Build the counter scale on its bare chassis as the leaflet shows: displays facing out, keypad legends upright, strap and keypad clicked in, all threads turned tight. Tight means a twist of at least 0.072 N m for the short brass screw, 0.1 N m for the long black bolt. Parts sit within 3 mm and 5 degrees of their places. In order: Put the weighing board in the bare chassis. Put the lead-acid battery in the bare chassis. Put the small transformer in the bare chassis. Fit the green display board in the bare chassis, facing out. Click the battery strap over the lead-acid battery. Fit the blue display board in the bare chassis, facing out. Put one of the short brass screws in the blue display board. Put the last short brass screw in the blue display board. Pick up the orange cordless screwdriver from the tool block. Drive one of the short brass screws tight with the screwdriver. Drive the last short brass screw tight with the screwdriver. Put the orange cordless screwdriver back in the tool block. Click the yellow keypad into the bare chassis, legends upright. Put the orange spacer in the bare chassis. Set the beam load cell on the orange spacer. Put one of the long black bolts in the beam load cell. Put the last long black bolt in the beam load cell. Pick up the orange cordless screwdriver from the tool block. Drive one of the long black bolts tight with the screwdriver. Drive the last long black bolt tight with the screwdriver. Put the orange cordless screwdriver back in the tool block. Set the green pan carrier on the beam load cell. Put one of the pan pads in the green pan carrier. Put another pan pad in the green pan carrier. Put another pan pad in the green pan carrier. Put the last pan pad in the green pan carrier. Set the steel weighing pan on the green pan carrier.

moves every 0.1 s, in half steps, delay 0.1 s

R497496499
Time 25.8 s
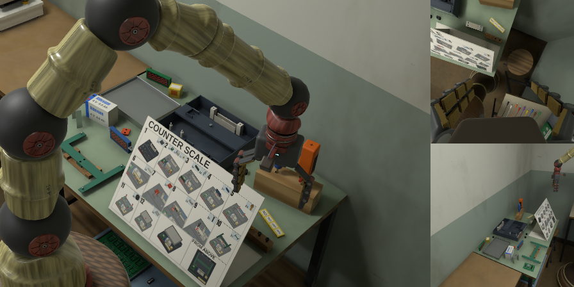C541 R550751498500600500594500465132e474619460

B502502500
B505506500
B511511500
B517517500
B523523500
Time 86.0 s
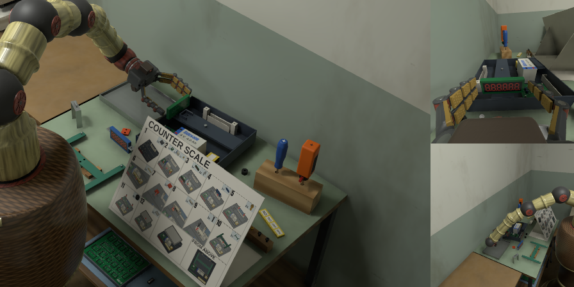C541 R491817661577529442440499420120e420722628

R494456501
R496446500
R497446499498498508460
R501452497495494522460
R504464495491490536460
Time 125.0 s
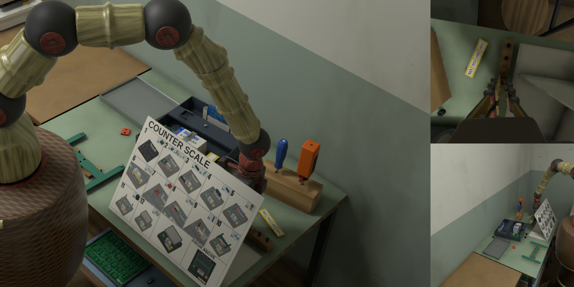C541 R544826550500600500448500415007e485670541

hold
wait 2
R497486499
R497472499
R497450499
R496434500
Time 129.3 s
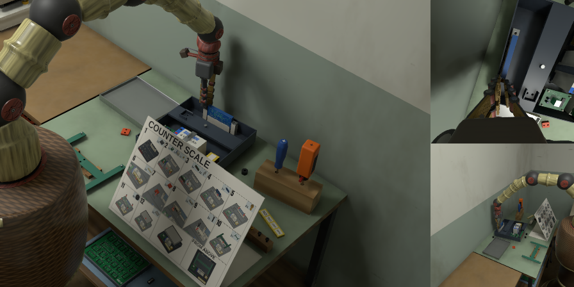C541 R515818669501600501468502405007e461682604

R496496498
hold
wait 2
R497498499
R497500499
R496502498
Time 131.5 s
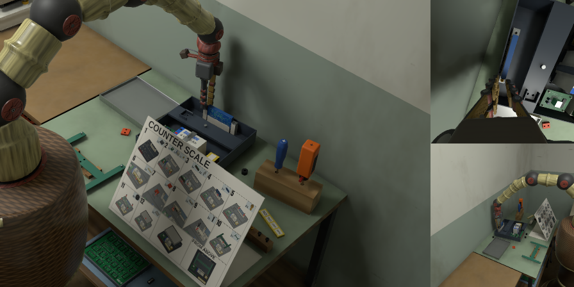C541 R515818669501600501468502405016e461682604

R510454454
R519460428500502500500
R525470403500504500500
R530478388
R531484382498504501500
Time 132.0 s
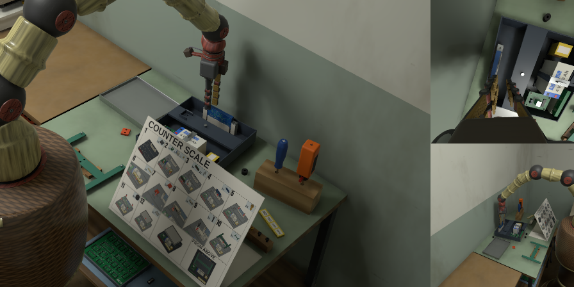C541 R519809654501600502467502406020e462670595

R533492381
R533496381497504499500
R530502381
R531504382497504499500
R532506380498504501500
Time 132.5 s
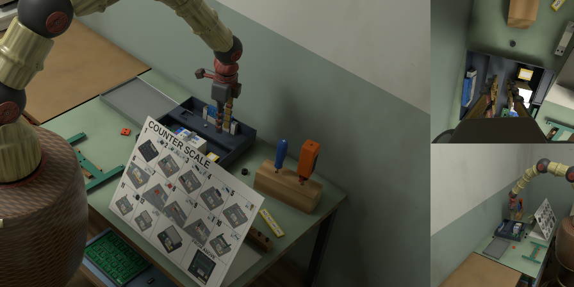C541 R528808624501600501464502407020e468662579

R533504381
R532504380499504498500
R530508381497504499500
R531506382
R533508381498502501500
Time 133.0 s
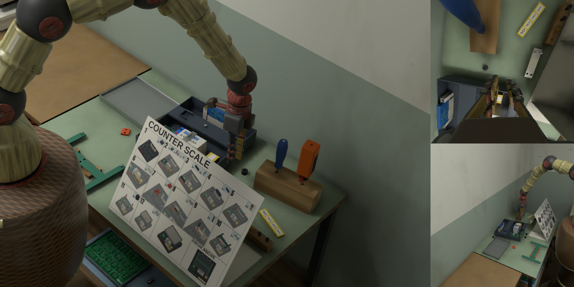C541 R537810592501600501461501408020e474660563

R533514381497504499500
R531520382497504499500
R531522385499504498500
R529524391
R526524400497504499500
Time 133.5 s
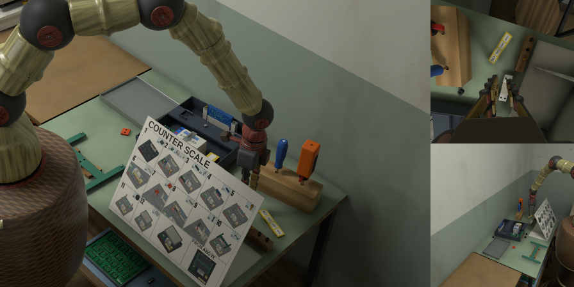C541 R546815562500600501458501409020e482663546

R521518419
R513512445
R506504471
R500498488
hold
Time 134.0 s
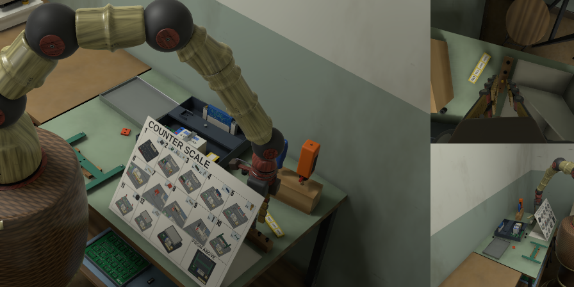C541 R551820544500600500457500410020e486668536

hold
hold
R500504500
R500512500
R498520501
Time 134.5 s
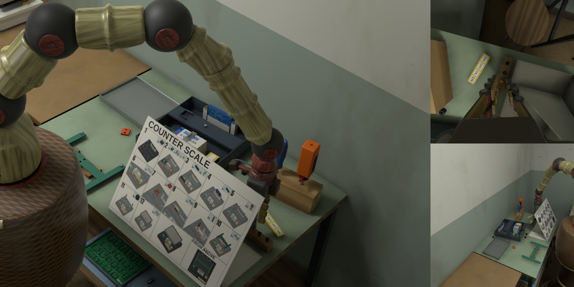C541 R552820543500600500457500410020e486668536

R498522501
R497518499
R497510499
R499502498
hold
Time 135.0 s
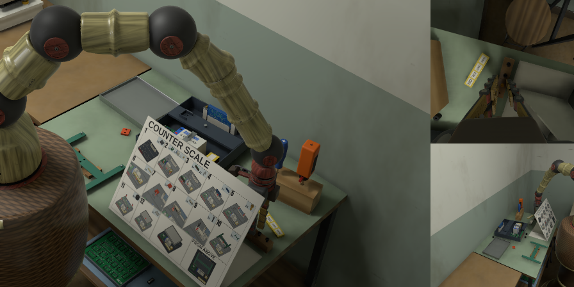C541 R552826543500600500457500410020e488672537

hold
R497496499500500500480
hold
hold
hold
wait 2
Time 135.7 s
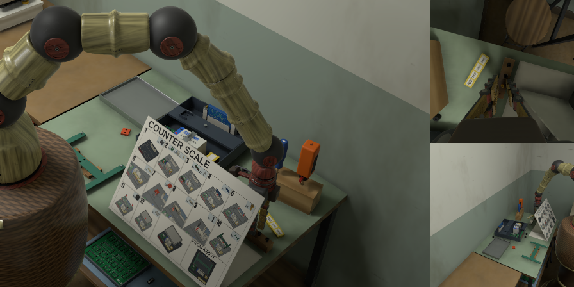C541 R552826543500600500457500410019e488673537

hold
hold
hold
hold
hold
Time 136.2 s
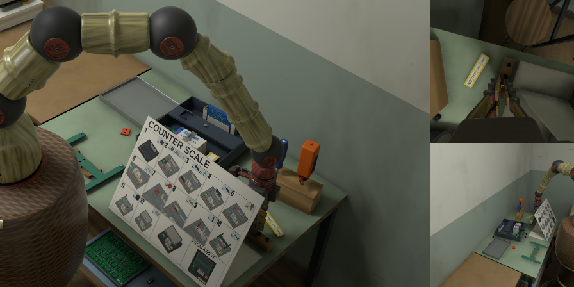C541 R552826543500600500457500410007e488673537

hold
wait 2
R497486499
R497472499
R497448499
R496432500
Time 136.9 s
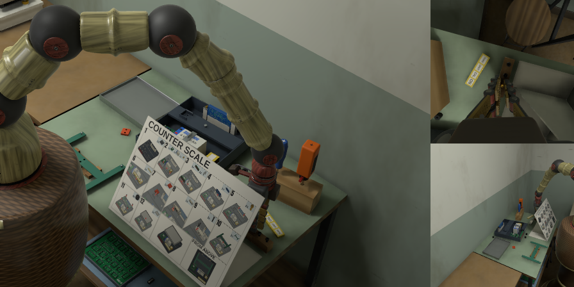C541 R552824543500600500457500410007e488671537

R495426515500502500500
R492434533501506502500
R492456564501512502500
R490476591501516502500
R487494613500518500500
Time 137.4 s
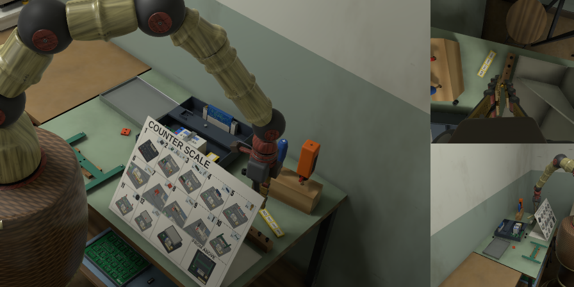C541 R551809550500600500453500412007e482660540

R484498624500520500500
R481502626500520500500
R484500627502522499500
R485500626502522499500
R483500625503522501500
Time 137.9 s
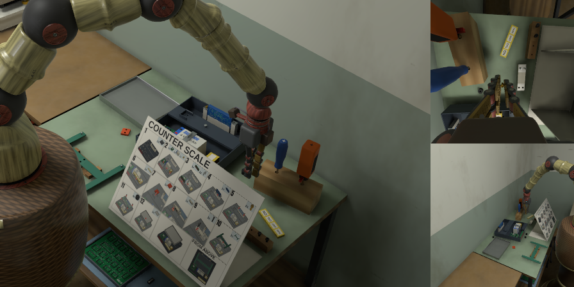C541 R548809583500600499437499422007e479663558

R483502625503520501500
R484502627502520499500
R485502626502520499500
R485500626502522499500
R485500626502522499500
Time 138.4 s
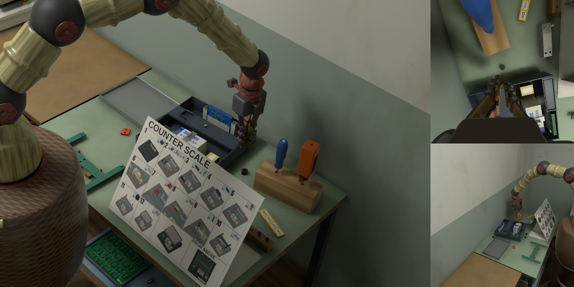C541 R544810616500600498424499435007e477670576

R483502623502520499500
R485508605502518499500
R488512584503514498500
R492514552504508500500
R496512524503504501500
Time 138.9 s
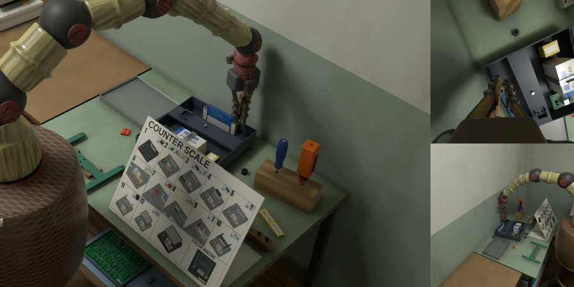C541 R541813646500600498414499450007e474682592

hold
R497498499
hold
hold
hold
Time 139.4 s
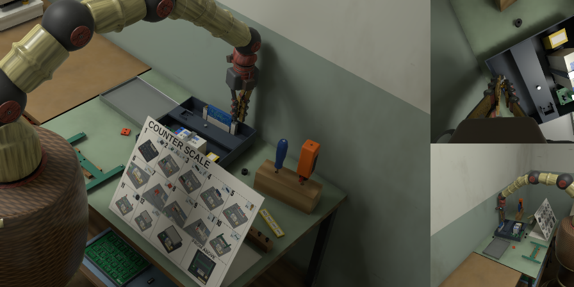C541 R541815649499600499413499451007e474685594

R496498498501500497500
R496500498501500495500
R496504498
R496506498501500497500
R497508499501500497500
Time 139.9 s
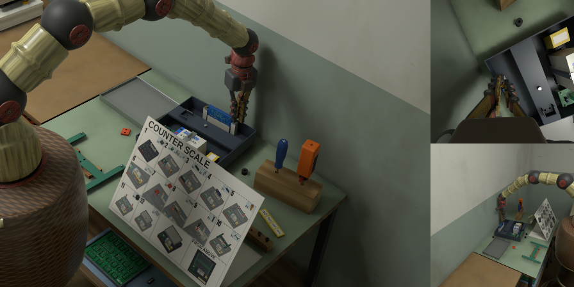C541 R541816649502600500413501451007e474685594

R497506499
hold
hold
hold
R496498498
R497500499
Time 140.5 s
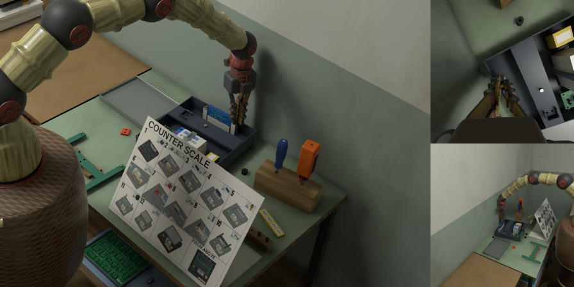C541 R541818649503600500413502451007e474686594

R497502499
R499500498
hold
R496498498
hold
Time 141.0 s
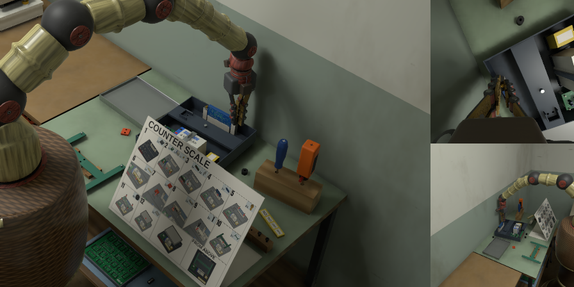C541 R541819649502600500413502451007e474687594

hold
R497496499500500500510
R497496499500500500508
hold
hold
hold
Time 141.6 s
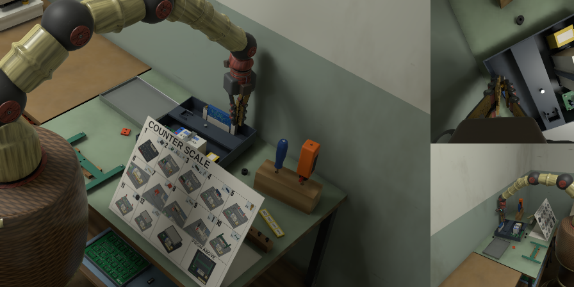C541 R541819649503600500413502451009e474687594

R496496498
R497494495
R500486493
R506472487500498500540
R518450468500494500540
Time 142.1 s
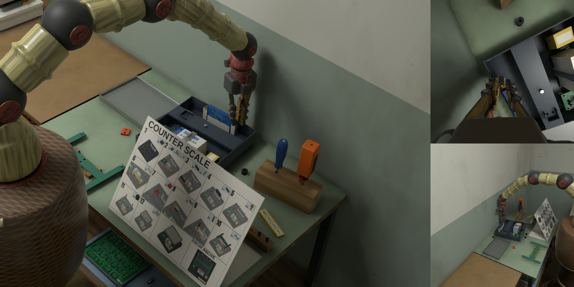C541 R541818649503600500413502451015e474686594

R533434450500490500540
R544422431500486500540
R552418419500482500540
R559420412498482501540
R560426410498482501536
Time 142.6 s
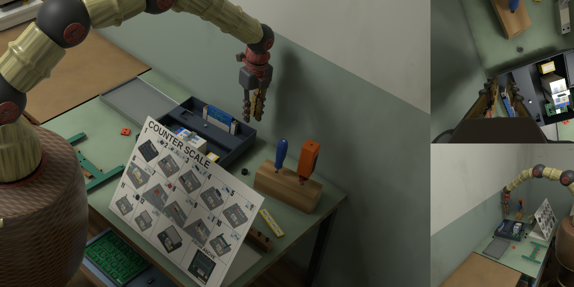C541 R552801633503600501419503441025e476674584

R561432409498480501500
R563434408498480501500
R564436405498480501500
R563438403498480501500
R565440402498480501500
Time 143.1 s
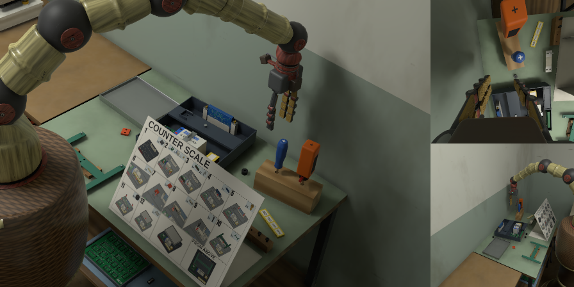C541 R569784609501600501431501427058e482667569

R565450402498480501500
R563458408497480499500
R556468415497482499500
R539478437500486500500
R523484460500492500500
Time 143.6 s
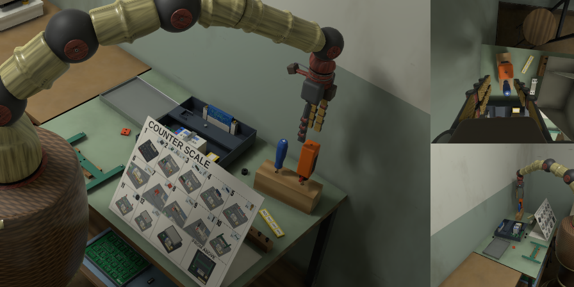C541 R586774585500600500445500417058e489668557

R507490481
hold
R497496499499500498500
R497496499
hold
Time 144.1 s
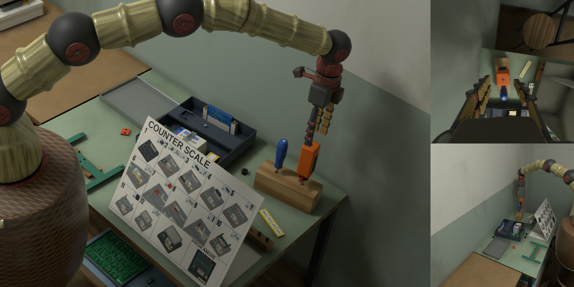C541 R588773582500600500447500415058e491670554

R496500498
R495508496500498500500
R493520497
R495532499
R495544499
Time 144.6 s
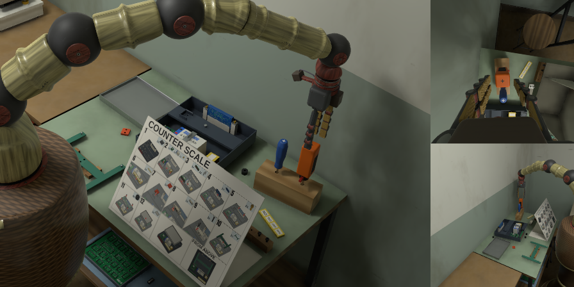C541 R588776582500600500448500415058e491671554

R495550499500498500500
R496552498
R497550499
R496548498
R497540499
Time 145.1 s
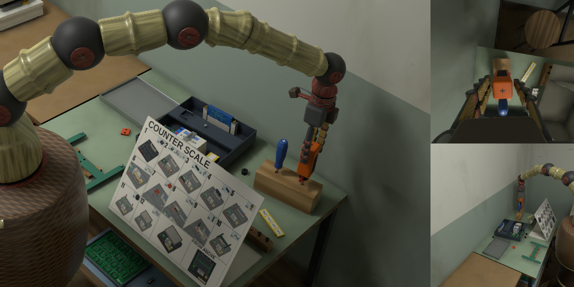C541 R588790582500600500449500414058e494678555

R495530499
R495518499
R497504499
hold
hold
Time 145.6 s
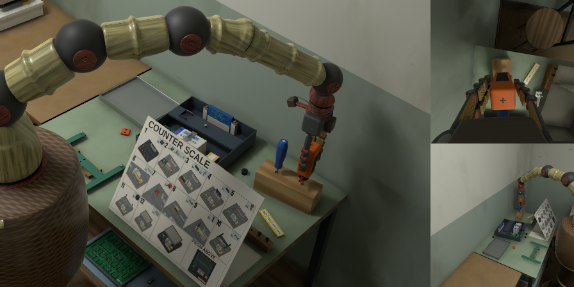C541 R588797582500600500449500414058e495682555

R496496498500500500472
hold
hold
hold
hold
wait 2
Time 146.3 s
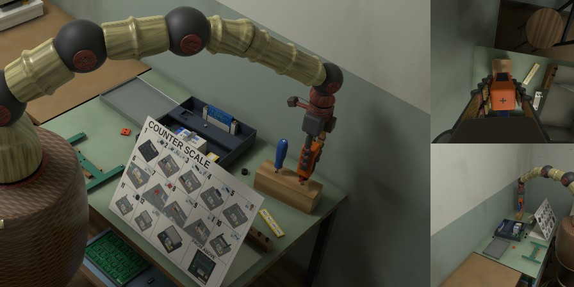C541 R588797582500600500449500414041e495682555

hold
hold
hold
hold
hold
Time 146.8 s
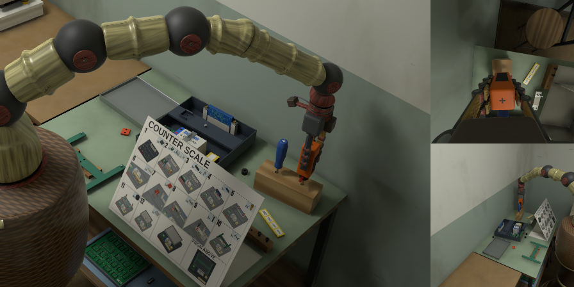C541 R588797582500600500449500414041e495682555

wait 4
R495496499
hold
hold
R495486499
R495472499
R496448498
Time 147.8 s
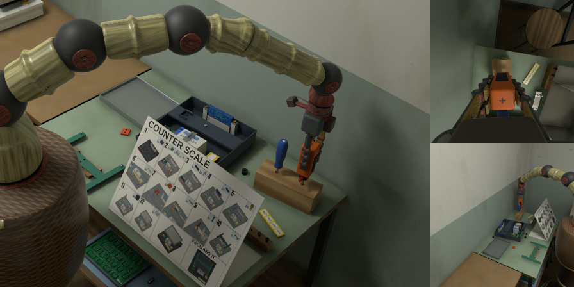C541 R588796582500600500449500414041e495682555

R496426498
R496412498
R496406498
R497406499
R496408500
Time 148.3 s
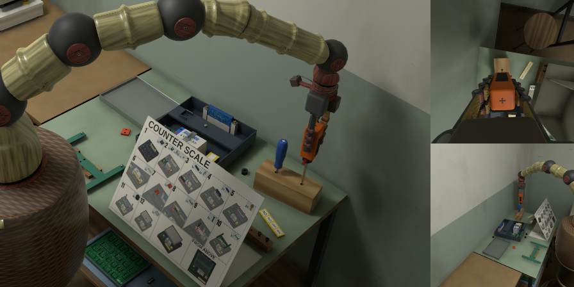C541 R588777582500600500449500414041e492672554

R491410505
R486410511
R472414527
R455418546
R442426566
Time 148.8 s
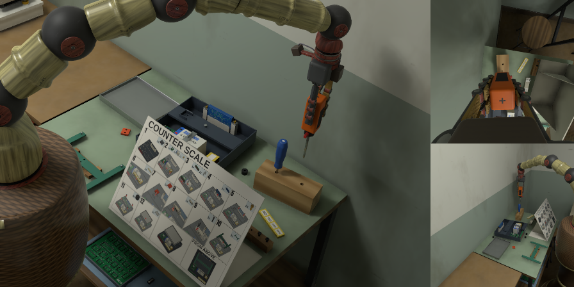C541 R584755586500600500449500414041e486661555

R432432577500500500500
R426446582
R424460583
R424482586
R423500589
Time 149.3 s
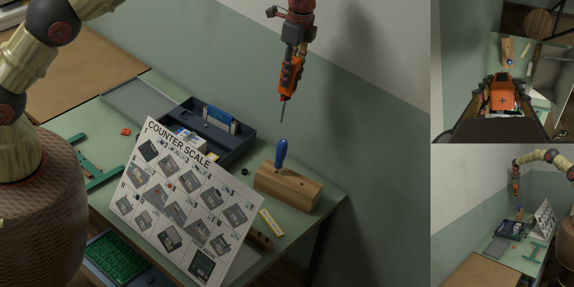C541 R567742607501600500449500414041e474648562

R420514591
R421518593
R418518592
R419518589
R420522588
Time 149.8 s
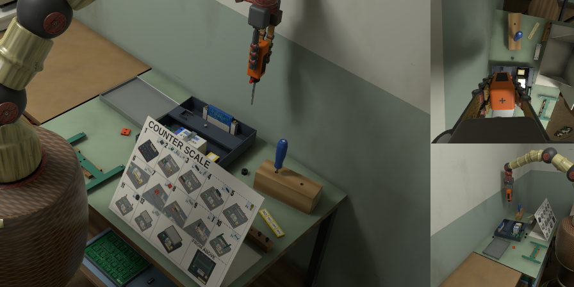C541 R549747629501600499448500414041e464645573

R424532586
R430546580
R433562574
R437572569
R442578566
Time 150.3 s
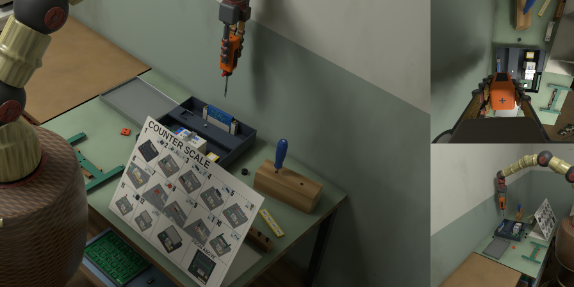C541 R528761654500600499449499414041e458649585

R447574558
R452566552
R465544538
R476526522
R489506509
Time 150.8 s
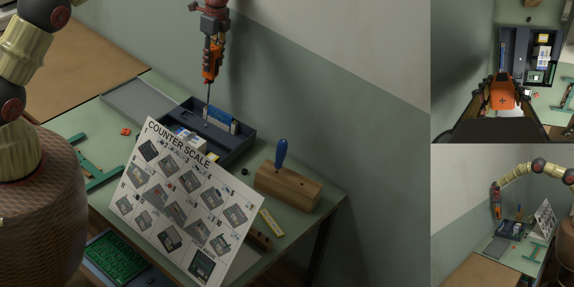C541 R517779668500600499449499414041e455659596

hold
R498494497
hold
hold
hold
R497498499
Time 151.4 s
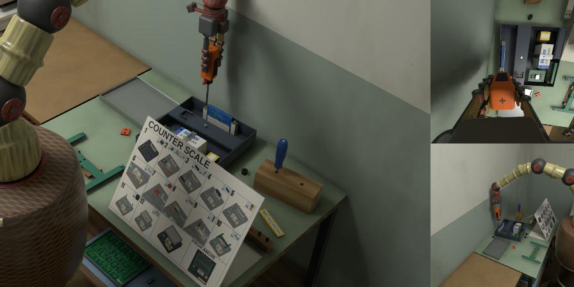C541 R516780668500600500449500414041e455660597

R497502499
R499508498
R499510498
R499510498
R496506498
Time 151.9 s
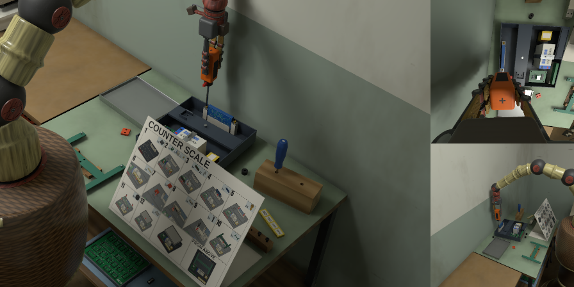C541 R517782668500600500449500414041e456661598

hold
R496506498
hold
hold
hold
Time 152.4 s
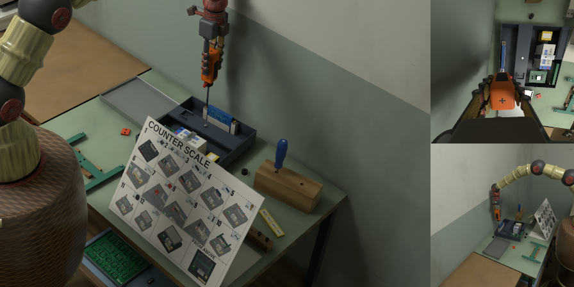C541 R517782668500600499449500414041e456662598

hold
R496508498
hold
hold
hold
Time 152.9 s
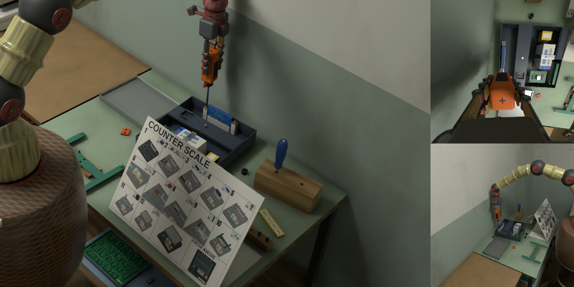C541 R517782668500600499449499414041e456662598

hold
hold
hold
R496508498
hold
